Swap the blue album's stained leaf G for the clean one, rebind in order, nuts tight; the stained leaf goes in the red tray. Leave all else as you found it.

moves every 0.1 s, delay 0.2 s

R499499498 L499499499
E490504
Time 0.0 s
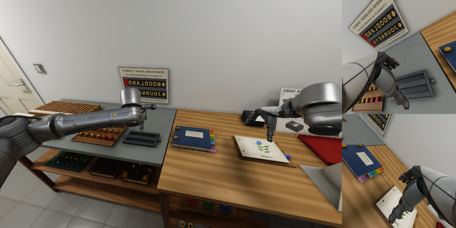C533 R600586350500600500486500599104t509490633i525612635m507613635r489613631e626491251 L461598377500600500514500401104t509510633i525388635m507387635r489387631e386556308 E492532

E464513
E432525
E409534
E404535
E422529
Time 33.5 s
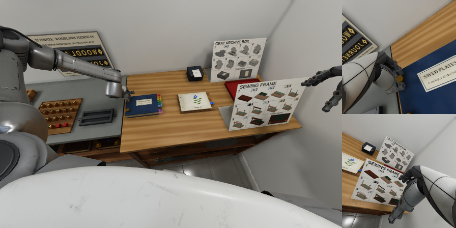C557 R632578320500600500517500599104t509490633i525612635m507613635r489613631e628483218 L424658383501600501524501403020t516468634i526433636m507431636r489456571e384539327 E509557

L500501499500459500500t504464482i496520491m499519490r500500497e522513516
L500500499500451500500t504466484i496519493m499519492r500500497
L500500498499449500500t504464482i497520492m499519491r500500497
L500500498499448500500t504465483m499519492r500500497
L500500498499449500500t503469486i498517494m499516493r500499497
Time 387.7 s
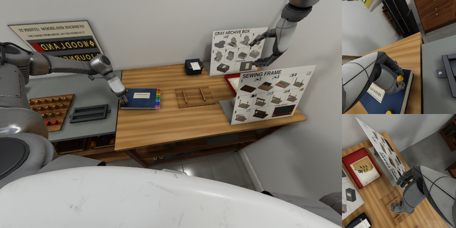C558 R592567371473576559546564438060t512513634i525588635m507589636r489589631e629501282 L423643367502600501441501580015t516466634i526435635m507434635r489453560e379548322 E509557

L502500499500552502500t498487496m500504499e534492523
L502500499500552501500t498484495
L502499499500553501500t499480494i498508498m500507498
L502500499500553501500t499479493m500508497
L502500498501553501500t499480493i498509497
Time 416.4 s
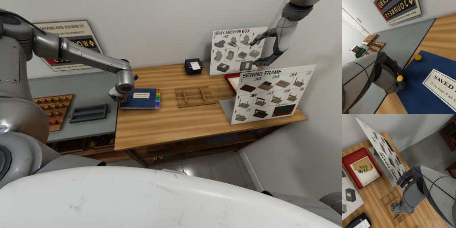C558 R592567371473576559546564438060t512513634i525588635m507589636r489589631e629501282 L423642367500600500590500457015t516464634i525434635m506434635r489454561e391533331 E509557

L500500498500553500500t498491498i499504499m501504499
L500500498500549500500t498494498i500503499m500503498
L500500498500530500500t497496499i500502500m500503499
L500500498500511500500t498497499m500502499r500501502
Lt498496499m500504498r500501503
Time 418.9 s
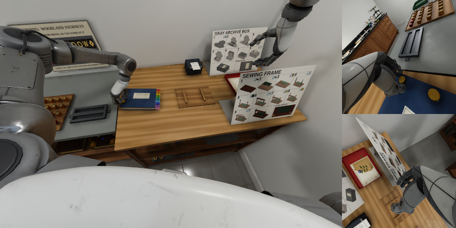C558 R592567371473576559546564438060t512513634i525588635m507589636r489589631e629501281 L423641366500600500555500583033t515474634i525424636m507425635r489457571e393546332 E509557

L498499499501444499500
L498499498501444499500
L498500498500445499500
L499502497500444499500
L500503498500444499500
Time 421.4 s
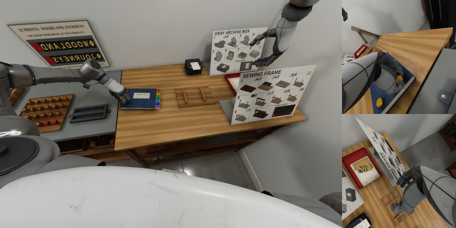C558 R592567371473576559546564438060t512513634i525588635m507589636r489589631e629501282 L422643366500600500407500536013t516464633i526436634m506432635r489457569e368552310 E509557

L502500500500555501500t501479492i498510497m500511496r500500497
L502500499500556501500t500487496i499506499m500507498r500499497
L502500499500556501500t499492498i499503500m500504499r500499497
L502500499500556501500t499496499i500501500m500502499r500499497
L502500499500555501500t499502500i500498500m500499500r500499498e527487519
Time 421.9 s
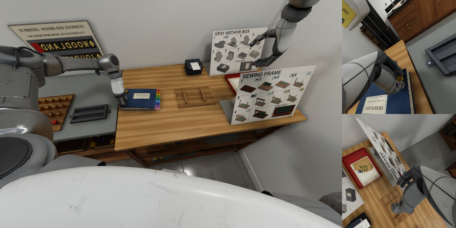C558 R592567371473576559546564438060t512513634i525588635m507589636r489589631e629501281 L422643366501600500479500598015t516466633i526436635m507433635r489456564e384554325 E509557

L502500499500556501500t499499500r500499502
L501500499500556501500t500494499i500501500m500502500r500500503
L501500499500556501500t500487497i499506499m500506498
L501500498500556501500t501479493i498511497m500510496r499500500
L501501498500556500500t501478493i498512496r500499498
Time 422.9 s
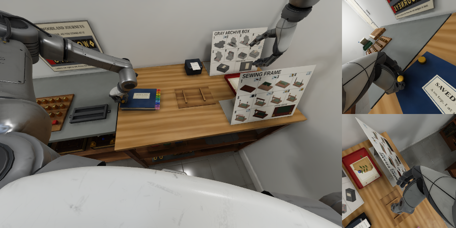C557 R592567371473576559546564438060t512513634i525588635m507589636r489589631e629501282 L423643366500600500596500472017t516466634i526433636m507433635r489454561e392536332 E509557

L500500497500555499500t499496499m500502499e476483478
L500500497500551500500t499492498i499504499m500504499
L501500497500532499500t500489497i499506498m500505498
L501500497500512499500t500489497i499507498r500500499
Lt499490497
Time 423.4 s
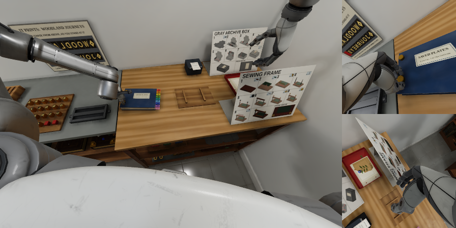C557 R592567371473576559546564438060t512513634i525588635m507589636r489589631e629501282 L423643366499600500529500404017t516466634i526433636m507433635r489454562e379526320 E509557

Lt499491498i499507498
Lt499494498i499505498m500503499
L501500498500499499500t500498500i500502500m500501500
L501500498500498498500t500500499i500499500m500499500
L501499498499496498500t500501500
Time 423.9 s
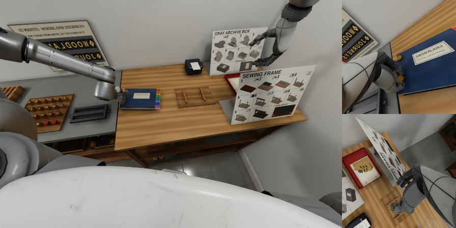C558 R592567371473576559546564438060t512513634i525588635m507589636r489589631e629501282 L423643366499600500528501404017t516466634i526432635m507433635r489454561e379526319 E509557

L502499499499492499500t500501500i500499500m500499500
L502496500500475500500t500501500i500499500
L502494500500456500500t500503500i500497500m500497500e524509523
L502494500499447500500t499506500i500493500m500494500r500501503e529512526
L502496500499446501500i499495500m500494500r500502506e528515524
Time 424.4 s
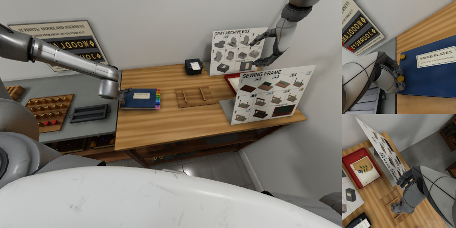C557 R592567371473576559546564438060t512513634i525588635m507589636r489589631e629501282 L423642366501600500552499415021t516467634i526430636m507430635r489454561e380527321 E509557

L501498500499445501500r500503507e525519521
L500499499500445500500t500502500m500499500r500501506
L499499499500445500500r500501504
L499499499499445500500r500500503
L500499500499445500500
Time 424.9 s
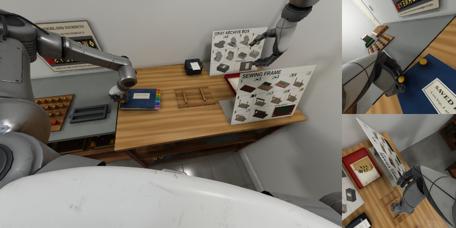C558 R592567371473576559546564438060t512513634i525588635m507589636r489589631e629501281 L423641366501600500600499499032t515473634i525425636m507424635r489456569e392535331 E509557

L500500499499446500500
L499500499500446500500e500518500
L499499499500446500500
L499500499500446499500
L498502498500446499500
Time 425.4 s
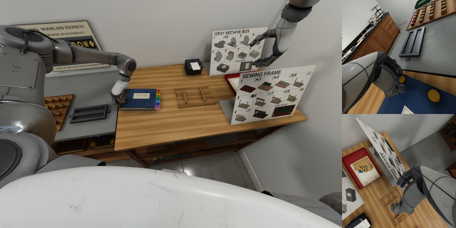C558 R592568371473576559546564438060t512513634i525588635m507589636r489589631e629501281 L423641366500600500545500590033t515473634i525425636m507425635r489457571e393547332 E509557

L498503498500446500500
L498504499500449499500
L498502499500468499500
L499500499500488499500
hold
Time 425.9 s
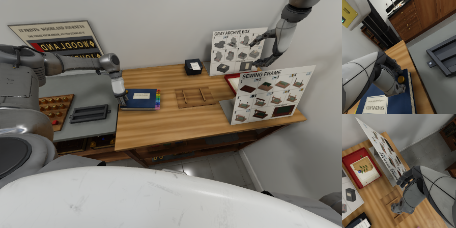C558 R592567371473576559546564438060t512513634i525588635m507589636r489589631e629501281 L422643366500600499462501593033t515473634i525425636m507425635r489457571e384553326 E509557

L501499499
hold
hold
hold
hold
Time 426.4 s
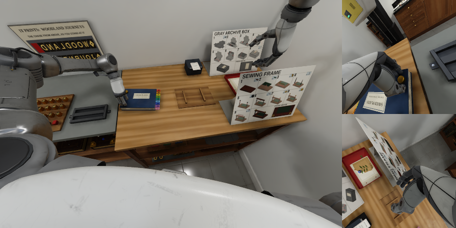C558 R592568371473576559546564438060t512513634i525588635m507589636r489589631e629501281 L423643366501600500458501591033t515473634i525425636m507425635r489457571e382554324 E509557

hold
L500499498
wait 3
L500500499501500501500t500498500i500505499m500503500
L500501499t501496500i500507499m500505500
L500500499500500501500i500506500m500505500
Lt500497500i500505500m500505500
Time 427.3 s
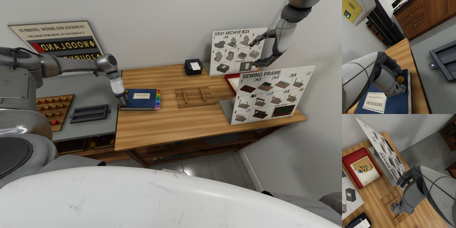C558 R592567371473576559546564438060t512513634i525588635m507589636r489589631e629501281 L422643366501600500458500591032t515473634i525426636m507425635r489457571e382554324 E509557

Lt500497500m500504500
hold
Lt500497501
L500500500501502500500t501484495i499509497m500508496r500500499
L500500500501514500500t503469487i498516494m499516492r500500497
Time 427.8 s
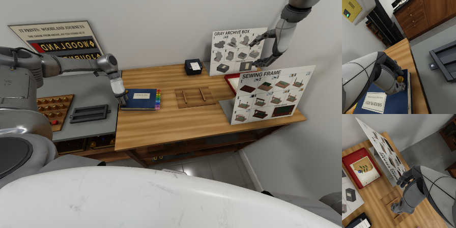C558 R592568371473576559546564438060t512513634i525588635m507589636r489589631e629501282 L422643366500600500458500591020t515468634i525432635m507432635r489457571e383554325 E509557

L501500499500526500500t503472488m499516493
L501499499499532501500t502475491i498513496r500500497
L501499499500533501500t502476491r500500497e521493516
L501499498500533500500t501478491i498512496m500514494r500500497
L501499498500533500500t501482494i498509497m500510496r500499497
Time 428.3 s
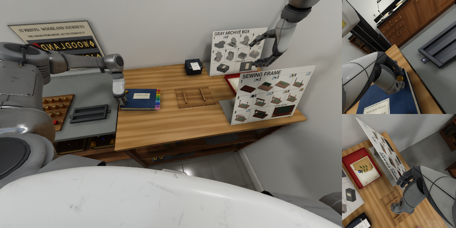C558 R592567371473576559546564438060t512513634i525588635m507589636r489589631e629501281 L422643367500600500501500600014t516465633i526435635m506433635r489456567e389551329 E509557

L501499499500534501500t500487496i499506498m500508497r500499497
L501499499500534501500t500489497i499504499m500506498r500499497
L502499499499533501500t500492498i499503499m500505498r500499497
L502499498499533500500t499493498
L501500498500533500500t499493498r500499498
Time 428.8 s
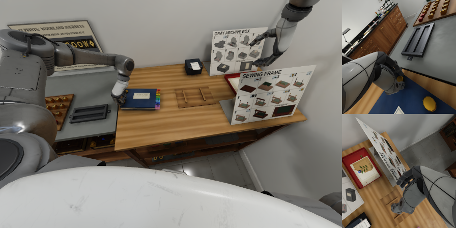C558 R592567371473576559546564438060t512513634i525588635m507589636r489589631e629501281 L422643367500600501554500584016t516466634i526435635m506433635r489455563e394547333 E509557

L500500498500533500500t500491497i499506498m500506498r500499499
L500500499500533501500t500487496i499508498m500506498
L500500500500533501500t500484495i499510497m500506497r500499500
L500500500500533500500t500482494m500506497
L500500500500531500500t500483495e501488500
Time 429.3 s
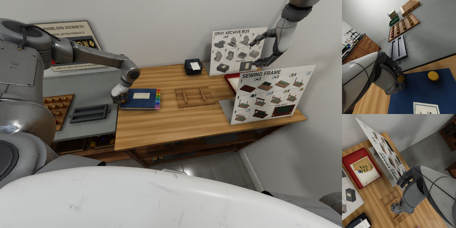C557 R592567371473576559546564438060t512513634i525588635m507589636r489589631e629501282 L423643367499600500593500538016t516466633i525433635m506436635r489454560e395542334 E509557

L500500500500519500500t500484495
L500499500500507500500t500485495m501506498
Lt499486496i498509497m501505498
Lt499487496
Lt499488497i498508498m500504498
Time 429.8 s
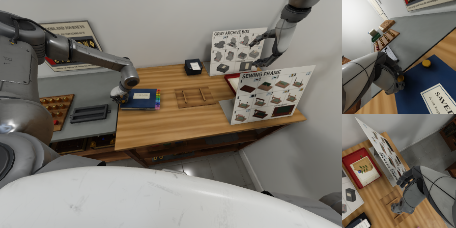C557 R592568371473576559546564438060t512513634i525588635m507589636r489589631e629501282 L423644366499600500600501503015t516466633i526434635m506435635r489453560e395537333 E509557

L500500500500502500500t499490497i499507498
L500500500500513500500t499490497m501503499
L500500499500525500500t498491498
L501500499500532499500t498491498
L501500499500533499500t498492498i499507498m500503499
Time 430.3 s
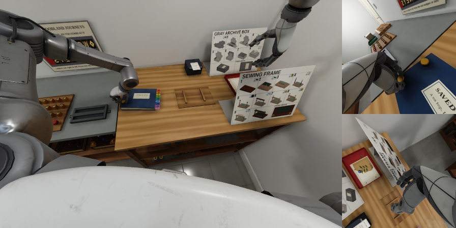C557 R592568371473576559546564438060t512513634i525588635m507589636r489589631e629501282 L423644366499600500599501484016t516466633i526433635m507435635r489453560e393536332 E509557

L501500499500532500500t498493498i499506498m500502499
L501500500500532500500t498495498
L502500499500533500500t498496499i499505499m500501500
L501500498500533499500t498494498i499506498m500502499
L501500498500533499500t498490497i499509498m500505498e487490487
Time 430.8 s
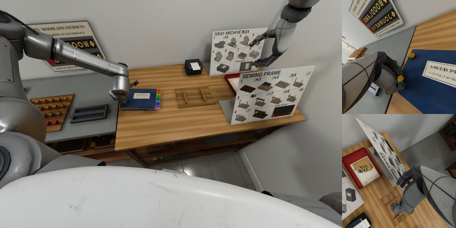C557 R592568371473576559546564438060t512513634i525588635m507589636r489589631e629501282 L423643366499600500575501434017t516466634i526433635m507434635r489453560e388531328 E509557

L501500498500531499500t498490497
L502500498500519499500t499486496i499511497m500506497
L502500498t498489497i499509497m500505498
L502500498500501500500t498491497i499508497m500504498
Lt498492498m501503499
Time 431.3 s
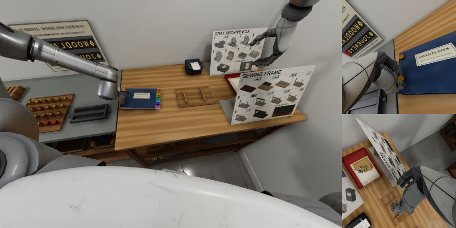C557 R592567371473576559546564438060t512513634i525588635m507589636r489589631e629501282 L423643366499600501537501407015t516465633i526433636m506435635r489453560e381526322 E509557

Lt497492498i498507498
Lt498493498i499506499
L502499498499498499500t499498499i500502499m500501499
L502499499499497498500t500501500i501500500m499500500
L502499499499496499500i500499500
L502498499500492499500t500501500m500499500
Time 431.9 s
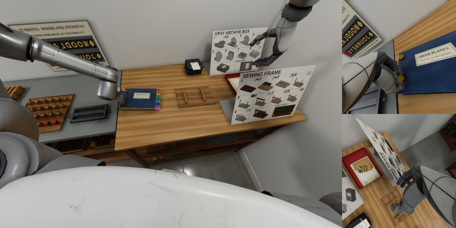C558 R592567371473576559546564438060t512513634i525588635m507589636r489589631e629501282 L423643366500600500538500408017t516466633i526432635m507434635r489453560e381526321 E509557

L503496499500475500500t500501500i499499500
L503493499500456500500t499503500i500497499m500497499e523510521
L503494499499446500500t499506500i500494499m500493499r500501503e528513524
L502496499499444500500i500495500m501492499r500501506e527516522
L501497499499444501500m501495500
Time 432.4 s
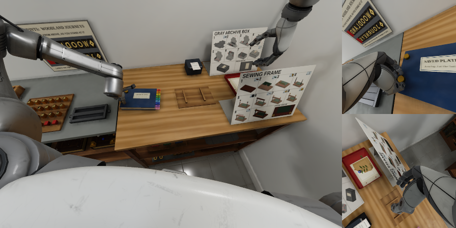C557 R592567371473576559546564438060t512513634i525588635m507589636r489589631e629501282 L423641366501600500568499427021t516468633i526430635m506431636r489453560e385528325 E509557

L499498499499444501500t500502501r500501506
L499499499500444500500r500502505
L499500499500444500500r500502504
L499500499499445500500
L499500499499445500500r500500501
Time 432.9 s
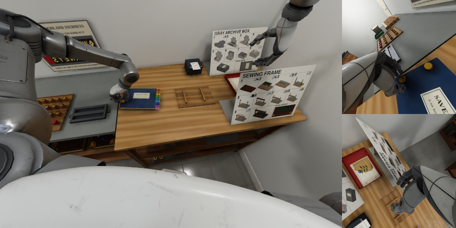C558 R592567371473576559546564438060t512513634i525588635m507589636r489589631e629501281 L423640366501600500598499521033t515474634i526425635m507424635r489455569e394537333 E509557

L499499499499445500500r500500501e496519497
L499499499500445500500
L499499499500445500500
L498499498500445499500
L498499498500445499500
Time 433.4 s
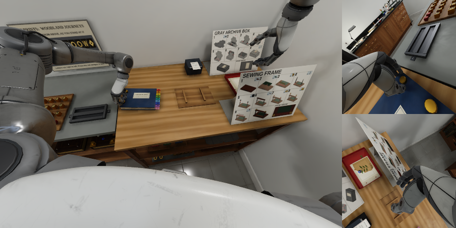C558 R592567371473576559546564438060t512513634i525588635m507589636r489589631e629501281 L423640366500600500533500595033t515474634i526425635m507424635r489456571e392547332 E509557

L499499498500445500500e473506478
L499500497500445500500
L500501497500445499500
L500503497501445499500
L500503498501448499500e471493467
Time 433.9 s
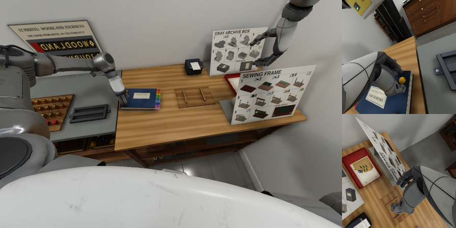C558 R592567371473576559546564438060t512513634i525588635m507589636r489589631e629501281 L423641366499600499436500577033t515474634i526425635m507424635r489456571e378551321 E509557

L499501498500467499500
L500499498500488499500
L501499499501498499500
L501499500
hold
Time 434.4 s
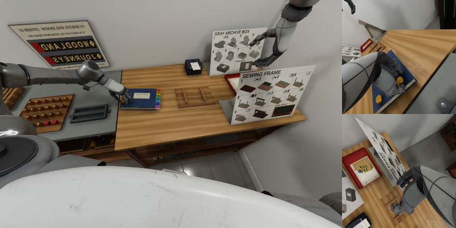C557 R592567371473576559546564438060t512513634i525588635m507589636r489589631e629501282 L423642366500600499402500518033t515474634i526425635m507424635r489456571e367549309 E509557

hold
L500500499t500497500i500502500m500501500
L499502500501500501500t501494500i500505500m500504500
Li500505500
Lt501495500i500505500m500504500
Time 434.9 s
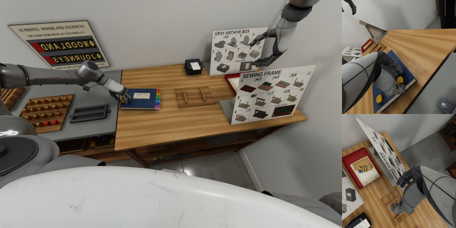C558 R592567371473576559546564438060t512513634i525588635m507589636r489589631e629501282 L423643366501600500402501518032t515473634i526425635m507424635r489456571e366549308 E509557

Li500505500m500504501
Lm500504501
Lt500495498i499503499m500501499
L500500498500503500500t501487496i498506498m500504497r500500497
L500500499500515500500t501484495i498506498m500506497
